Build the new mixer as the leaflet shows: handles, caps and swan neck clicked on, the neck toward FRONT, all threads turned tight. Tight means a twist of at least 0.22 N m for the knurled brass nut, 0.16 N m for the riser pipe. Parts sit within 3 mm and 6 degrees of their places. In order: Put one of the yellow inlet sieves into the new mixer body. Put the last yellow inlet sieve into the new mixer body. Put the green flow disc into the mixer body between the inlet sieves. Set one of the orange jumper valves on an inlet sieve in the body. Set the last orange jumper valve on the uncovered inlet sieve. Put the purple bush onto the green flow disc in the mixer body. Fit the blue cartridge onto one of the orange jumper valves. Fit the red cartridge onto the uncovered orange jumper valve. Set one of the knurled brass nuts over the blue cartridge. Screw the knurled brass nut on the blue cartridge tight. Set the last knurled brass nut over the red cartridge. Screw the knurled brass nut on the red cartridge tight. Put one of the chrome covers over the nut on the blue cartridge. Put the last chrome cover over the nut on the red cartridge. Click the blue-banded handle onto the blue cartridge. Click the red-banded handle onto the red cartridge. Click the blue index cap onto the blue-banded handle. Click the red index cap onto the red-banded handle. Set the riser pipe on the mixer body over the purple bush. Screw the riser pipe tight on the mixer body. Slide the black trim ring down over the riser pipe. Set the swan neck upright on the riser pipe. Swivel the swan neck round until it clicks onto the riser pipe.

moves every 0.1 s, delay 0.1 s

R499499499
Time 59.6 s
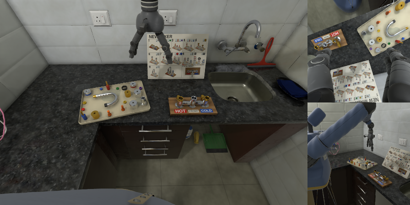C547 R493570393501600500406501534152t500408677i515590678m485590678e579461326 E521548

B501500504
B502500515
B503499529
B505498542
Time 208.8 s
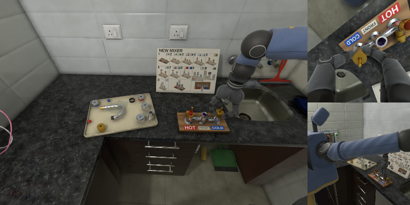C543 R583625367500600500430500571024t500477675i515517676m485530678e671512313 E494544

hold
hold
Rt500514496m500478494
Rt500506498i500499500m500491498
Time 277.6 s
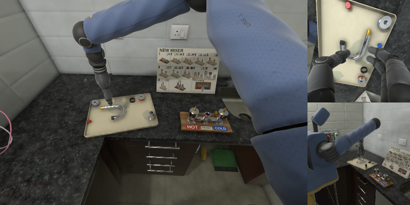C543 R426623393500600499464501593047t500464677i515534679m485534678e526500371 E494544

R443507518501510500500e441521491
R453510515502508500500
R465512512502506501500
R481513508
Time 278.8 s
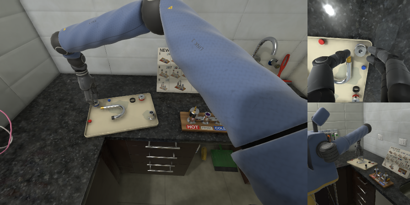C543 R403632401500600500478500598047t500464677i515534679m485534678e503513367 E494544

R502499499
hold
hold
hold
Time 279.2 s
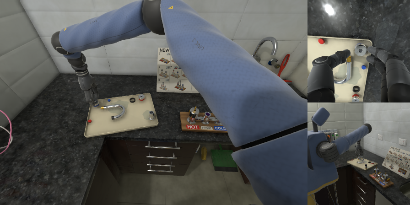C543 R404632401500600500478500598047t500464677i515534679m485534678e503513367 E494544

hold
hold
hold
R500502499
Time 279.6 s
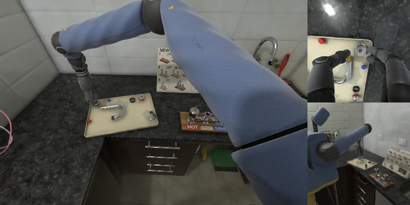C543 R404632401500600500478500598047t500464677i515534679m485534678e503513367 E494544

R499506500
R499512500
R500515499
R500512499
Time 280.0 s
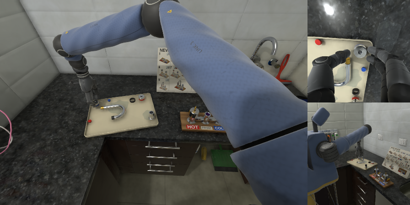C543 R404637401500600500478500598047t500464677i515534679m485534678e503517368 E494544

R500507499
hold
hold
Rt500505500i500495500m500495500
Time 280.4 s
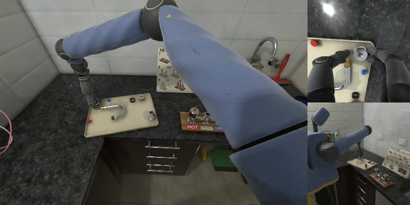C543 R404639401500600500478500598047t500464677i515534679m485534678e503518368 E494544

R500499499i500494500
Rt500506500i500494500m500495500
Rt500506500i500494500m500495500
Rt500506500i500494500m500495500
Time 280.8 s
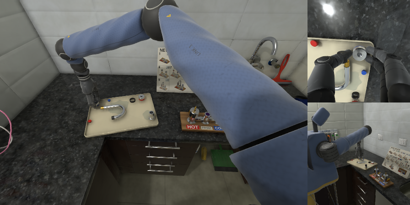C543 R404639401500600500478500598036t500470677i515529679m485529678e503518368 E494544

Rt500500499i500499500m500495500
Rt500505498i500495498m500497499
Rt500513495i500490496m500492497
Rt500520494i500485495m500488496
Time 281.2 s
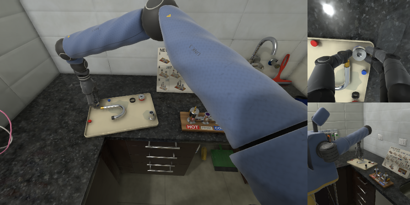C543 R404639401500600500478500598034t500471677i515527679m485527678e503518368 E494544

Rt500516496i500489497m500490497
Rt500515496i500489497
Ri500488497m500489497
Rt500515495
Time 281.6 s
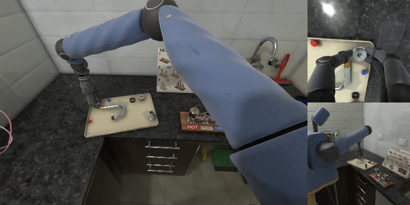C543 R404639401500600500478500598032t500472677i515527678m485527678e503518368 E494544

hold
hold
R500493499
R502486498500499500500
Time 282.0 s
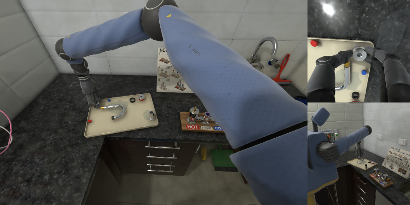C543 R404639401500600500478500598032t500472677i515527678m485527678e503518368 E494544

R509479497500498500500
R519475496500497500500
R534477494500494500500
R548483490500492500500
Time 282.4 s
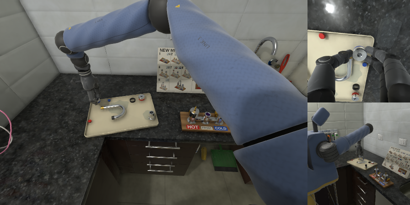C543 R412630400500600501472499596032t500472677i515527678m485527678e513511370 E494544

R558487488500490500500t500516494i500487496m500488496e556482510
R562488488500489499500t500518494i500485496m500487496e559482507
R562488487499489499500t500520493i500484495m500485495e559483504
R563489487499489499500e560484501
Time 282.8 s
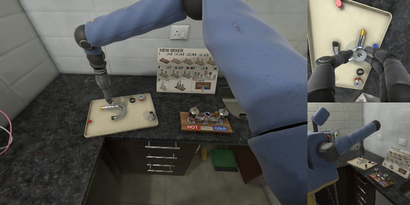C543 R437625395499600501458499591031t500473676i515527678m485527678e538502374 E494544

R563488488499489499500t500519493e560485498
R563488488499489499500e560486495
R563488487499489499500e559488493
R562488487499489499500e559488490
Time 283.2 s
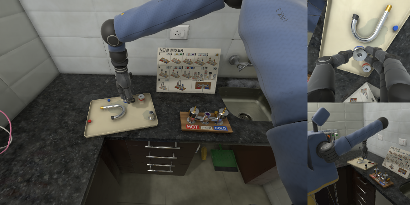C543 R461620391499600501445498584031t500473676i515527678m485527678e559496373 E494544

R563489487499489499500e559488486
R563489488499489499500e559489483
R563488487499489499500e559491481
R563488488499490499500e559492478
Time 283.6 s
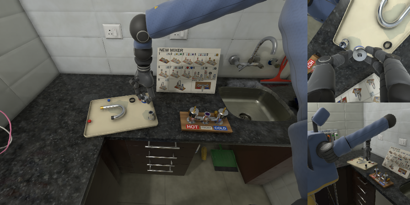C543 R492615386499600501431499572031t500473676i515527678m485527678e592489365 E494544

R563488488499489499500e559494475
R562488487500489499500e559496471
R563488487500489499500e558498468
R562488487499489499500e557500466
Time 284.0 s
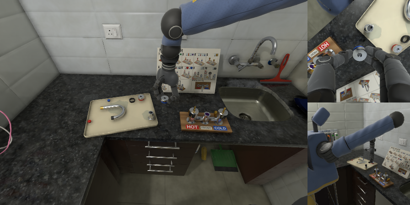C543 R519610381498600501420498560031t500473676i515527678m485527678e618487353 E494544

R563487488499489499500e556502463
R563488488500489499500e555505460
R563488488500489499500e554508458
R563488487500489499500e552510455
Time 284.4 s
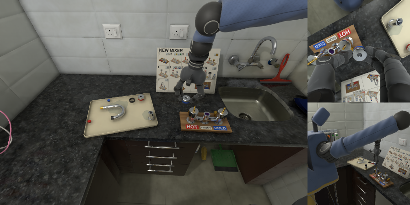C543 R543607377498600501412498547031t500473676i515527678m485527678e637488340 E494544

R563488488500490498500e549513454
R562488488499490498500e546517454
R559488488499490499500e542519455
R555490489500490499500e537520457
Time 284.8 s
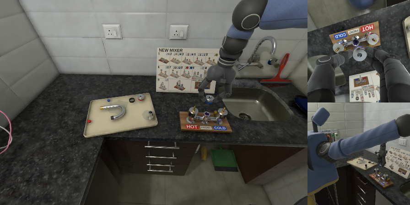C543 R573601372498600500405498531031t500473676i515527678m485527678e664496315 E494544

R544495491500492498500
R532501493500495498500
R518506497500497498500
R508510498
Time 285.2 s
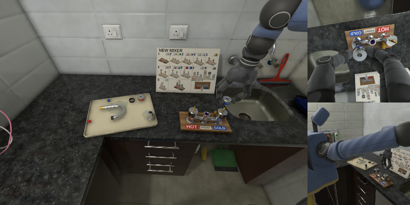C543 R587602370498600501403498522031t500473676i515527678m485527678e673503305 E494544

R502509499
R500505499500500499500
hold
hold
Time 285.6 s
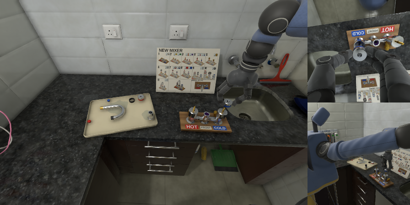C543 R588605370499600500402499522031t500473676i515527678m485527678e673504305 E494544

hold
hold
hold
hold
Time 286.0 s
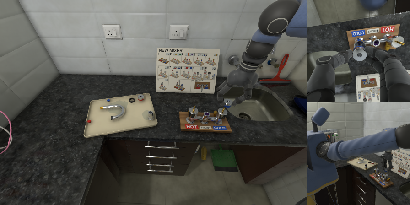C543 R588605370499600500402499522031t500473676i515527678m485527678e673504305 E494544

R498498499
R497498499
hold
hold
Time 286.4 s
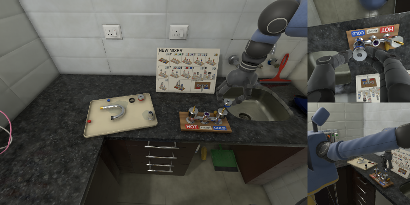C543 R588605370499600500402499522031t500473676i515527678m485527678e673504305 E494544

hold
hold
hold
hold
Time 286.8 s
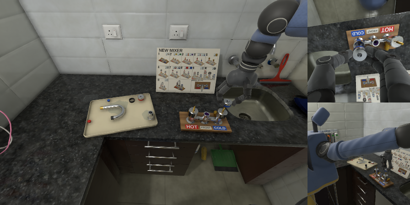C543 R588605370499600500402499522031t500473676i515527678m485527678e673504305 E494544

R499502498
R499506497
R499507497
R499506498
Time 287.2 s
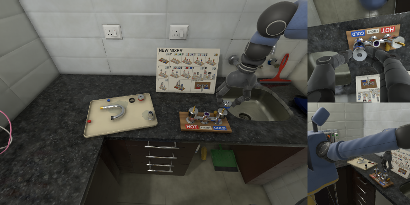C543 R588607369499600500402499522031t500473676i515527678m485527678e673505306 E494544

R499504499
R499503499
R499501499
R499500499
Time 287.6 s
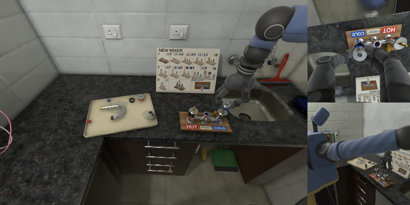C543 R588609369499600500402499522031t500473676i515527678m485527678e673506306 E494544

hold
hold
R499503498t500523491i500481493m500482493e501501499
R499507498t500533485i500473490m500473490
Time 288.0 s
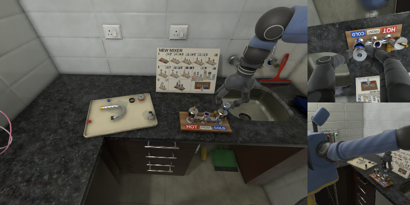C543 R588611369499600500402499522031t500473676i515527678m485526678e673506306 E494544

R499508499t500534484i500472489m500472489
R499508499t500535483i500472489
R499507499
R499509499
